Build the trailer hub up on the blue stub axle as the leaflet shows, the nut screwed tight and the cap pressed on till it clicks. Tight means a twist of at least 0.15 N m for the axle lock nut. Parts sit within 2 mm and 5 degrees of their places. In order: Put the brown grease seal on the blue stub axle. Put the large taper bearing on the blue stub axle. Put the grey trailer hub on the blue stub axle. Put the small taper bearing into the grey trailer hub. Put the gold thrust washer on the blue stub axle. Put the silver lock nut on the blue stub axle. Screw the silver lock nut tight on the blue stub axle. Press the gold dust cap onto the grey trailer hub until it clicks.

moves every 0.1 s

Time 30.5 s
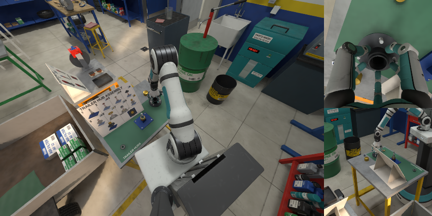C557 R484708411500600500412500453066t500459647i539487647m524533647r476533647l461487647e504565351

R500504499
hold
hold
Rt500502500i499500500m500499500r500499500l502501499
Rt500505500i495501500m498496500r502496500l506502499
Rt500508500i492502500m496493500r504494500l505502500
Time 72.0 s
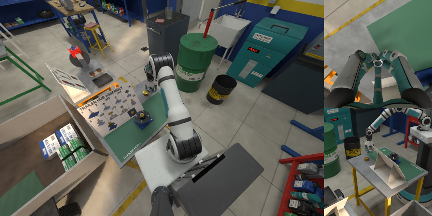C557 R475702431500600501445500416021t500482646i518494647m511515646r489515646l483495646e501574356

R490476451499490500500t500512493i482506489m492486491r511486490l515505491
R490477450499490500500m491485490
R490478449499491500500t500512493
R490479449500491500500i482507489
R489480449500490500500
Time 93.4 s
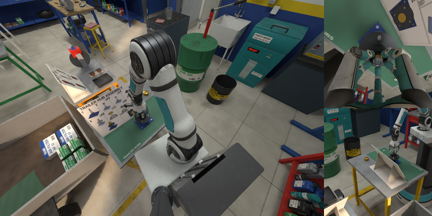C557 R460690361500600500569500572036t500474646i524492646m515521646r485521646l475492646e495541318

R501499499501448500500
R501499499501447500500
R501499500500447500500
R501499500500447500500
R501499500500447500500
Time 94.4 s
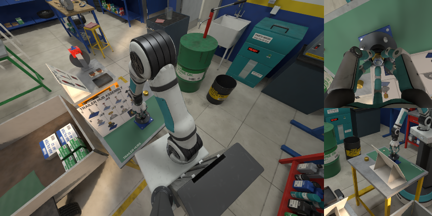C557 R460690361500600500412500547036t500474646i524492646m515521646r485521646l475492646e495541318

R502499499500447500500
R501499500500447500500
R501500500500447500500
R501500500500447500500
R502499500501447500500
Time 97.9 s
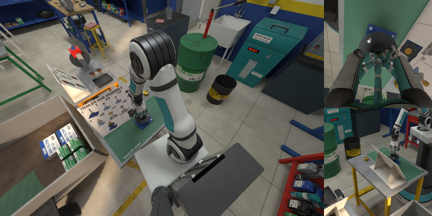C557 R460690361500600500491500600020t500482645i517494645m511515645r489514645l483494645e495541319

R502498500500553500500
R502498500500554500500
R502498500500554500500
R502498500500553500500
R501498500500553500500
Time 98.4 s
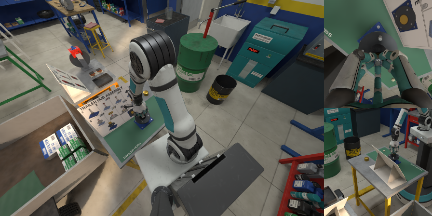C557 R460690361500600500578500563020t500482645i517494645m511515645r489514645l483494645e495541319

R501498500500553501500
R501498500500553501500
R501498500500553500500
R501498500500553500500t500506497i491505495m494491495r506493496l509502495
R501498500500554500500t500501500i499500500m499499500r501499500l501500500
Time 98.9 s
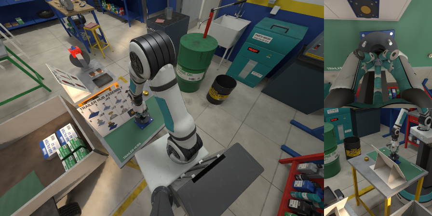C557 R460690361500600500596500471021t500482645i517494645m511515646r489515645l483494645e495542319

R501498500500546500500t500499500i501500500m501500500r500501500l499500500
R501498500500525500500m500500499
Rt500499499i501500499m500500499r500500499
R502499500500498500500m500501499r499500499l499499499
R502499499500487500500t500497500i503499500m501502500r498501499l498499500
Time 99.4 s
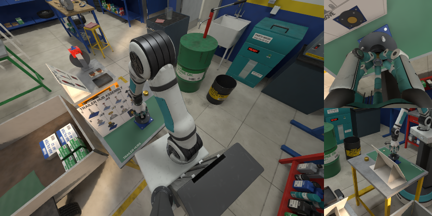C557 R460690361500600500583500445025t500480645i519493645m512517646r487517645l481494645e495541319

R502499499500469500500m501502499l498498499
R501499499500453501500i502500500m501501500l498499500
R501500500500447501500t500498501i502500501m501502501r499502501l497499501
R502500500500446500500t500498501i502500501m502502501r499503501
R502499500501445500500t500497501i503499501r499503502l497500501
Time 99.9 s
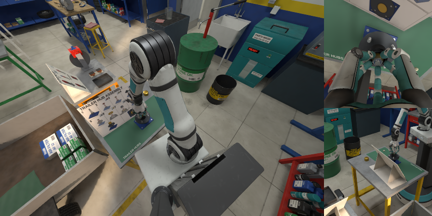C557 R460690361500600500598500518031t500477646i522493646m514519646r486518645l478492646e495541319

R501499500500445500500l498500501
R501499499500446500500
R501499499500446500500m500501500
R502499500500446500500
R502499500500446500500
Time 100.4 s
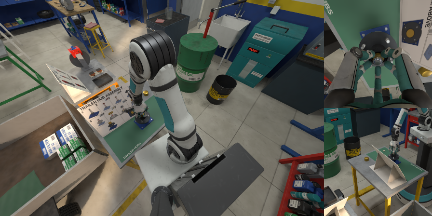C557 R460690361500600500528500596035t500474646i524492646m515521646r485521647l476492647e495541319

R501499500500446500500
R501499499500446500500
R501499500500446500500
R501499500500445501500
R501499500500445501500
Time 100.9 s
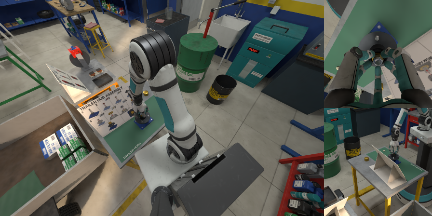C557 R460690361500600500442500582035t500474646i524492646m515521646r485521647l476492647e495541319

R502499499500446500500
R502499499501446500500
R501499500501446500500t500502500i498501500m499498500r502498500l503501500
R501499500500446500500t500505500i495502500m497495500r504495500l506502500
R501500500500454500500t500508500i492503500m495493500r505492500l509503500
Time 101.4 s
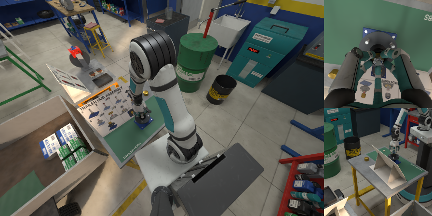C557 R460690361500600500401500487029t500477646i522493646m513519646r487518647l479493647e495541319

R502500500500474500500i496502501m498496501r503496500l505502500
Ri498501500m497496500r503495499l505502499
Rt500501499i496501498m498497498r503497498l504501498
Rt500507496i487503493m493489493r508490493l512504493
R501499499500508500500t500512493i480506488m489483488r512484488l519506489
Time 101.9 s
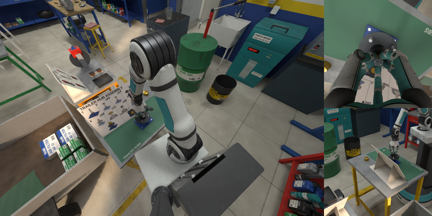C557 R460690361500600500403500475021t500481646i519494647m511515646r490514646l483495646e495541319

R501499499500529500500t500516491i476507485m486480485r514481485l522507486
R502498499500547500500t500515491
R502498499500554500500
R502498499500555500500
R501498499500555500500
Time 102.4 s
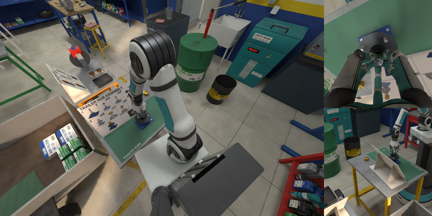C557 R460690360500600500418500557019t500482645i519495646m511515646r490514646l484495646e495541319

R501498499500555500500
R501498499500554501500
R501498500500554501500
R501498500500555500500
R501498500500555500500
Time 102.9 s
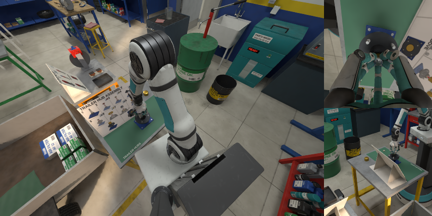C557 R460691360500600500504500600019t500482645i519495646m511515646r490514646l484495646e495542319

R501498500500555500500i476505485r513483487
R501498500500555501500
R501498500500555501500
R501498500500550500500
R501498500500538500500
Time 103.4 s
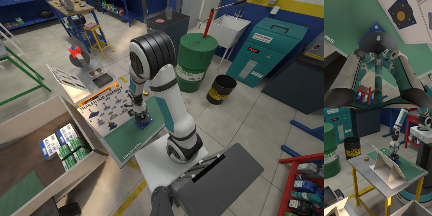C557 R460691360500600500584500555019t500481646i518493646m512514646r492514646l484497646e495542319

R501498501500528500500l521504487
R501498501500523500500i477508485m484483486r510481487l521501487
R501498500500522500500i479510486m484485486r509480487l523499486
R501498500500523500500i481513486m483487487r508479487l525497486
R501498500500523500500i482514487m482488487r506479487l525494486
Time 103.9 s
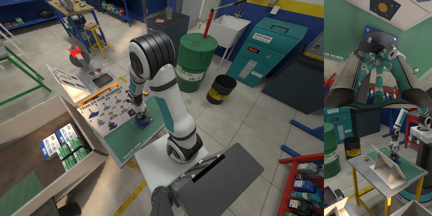C557 R460691360500600499599500515018t500482645i515490645m513510645r494516645l482500646e495542319

R501498500501523500500i483515487m481489487r505478487l526493486
R501497500501519501500i483516486m480490487l526492485
R501497500500511501500r504478487l526490485
hold
Ri483515487m480491487r503477487l527488485
hold
Ri484516487m479492488r503476487l528488485
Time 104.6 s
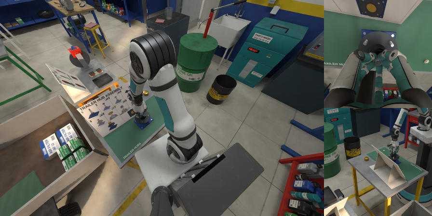C557 R460691360500600500600500494018t500482645i516494645m511511645r493515646l482499646e495542319

hold
hold
R501499499500500500500t501516491m480492488r502476487
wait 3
Rt500512494i488507492m486493492r502482491l522497489
Rt500504498i496503498m496498498r500495498l506498498
Rt500499500i501500500m501500500r500501500l500499500
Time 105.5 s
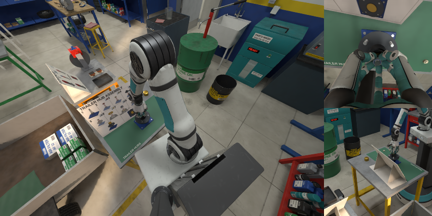C557 R460691361500600500600500495018t500481646i516495645m511512645r493515646l481499646e495542319

Rm500501500r499500500l500499500
Rt500499500i501500500m500501500r499500500l500498500
Rl500498499
Rt500497499i503499499m501503499r497501499l497497499
Rt500495500i506498500m503506500r494504499l494495499
Ri507498501m503508501r492505500l494494500
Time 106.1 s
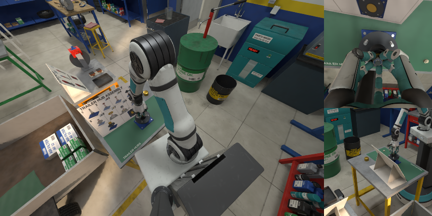C557 R460691360500600500600500494026t500477646i520493645m513516645r490518646l477496646e495542319

Ri504499502m502505502r494504501l497496501
Rr497502501l500498501
hold
hold
R501488500500501500500t500497501i503499500m501502500r499501501l499499500
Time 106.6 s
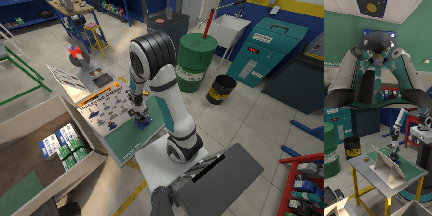C557 R460691360500600500600500494036t500474646i524492647m515521647r485522646l475493647e495542319

R501475501t500494501i506498500m504505500r497504501l495498500
R501464508t500491500i509497500m505508500r495507500l492497500
R501458517t500489500i511496500m507509500r493509500l489496500
R500460530t500489500i511496500m507509500r493509500l489496500
R500466540500500500500t500493500r495506500
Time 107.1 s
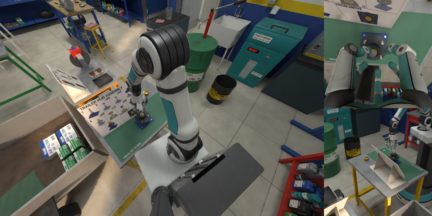C557 R459671370500600500600500493062t500460647i537488647m523531647r477531647l463488647e502536313

R501474547i504499500
R501480550
R500487552
R500492553
R501497554
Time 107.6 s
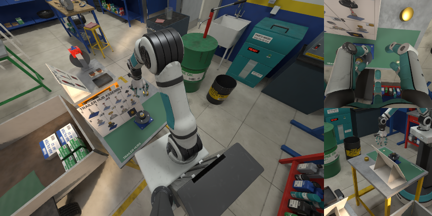C557 R459664397500600499600500493067t500459647i539487647m525533647r475533647l460487647e501542323

R501502553
R501509552
R500515551
R500522548
R500528544
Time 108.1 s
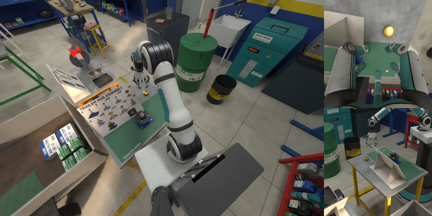C557 R459672424500600499600500493067t500459647i539487647m525533647r475533647l460487647e497558342

R501535538
R501541533
R500546525
R500549519
R500547512
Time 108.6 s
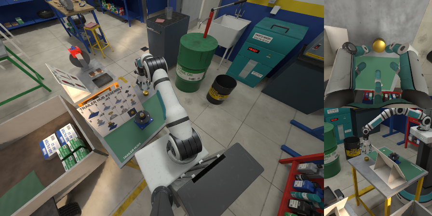C557 R458695439500600499600500493067t500459647i539487647m525533647r475533647l460487647e494581356

R500542507
R500531502
R501520500
R501510499
R501505499
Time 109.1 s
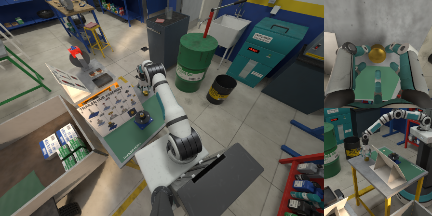C557 R458708440500600500600500493067t500459647i539487647m525533647r475533647l460487647e493592360

hold
hold
hold
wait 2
R501505498
R500511497
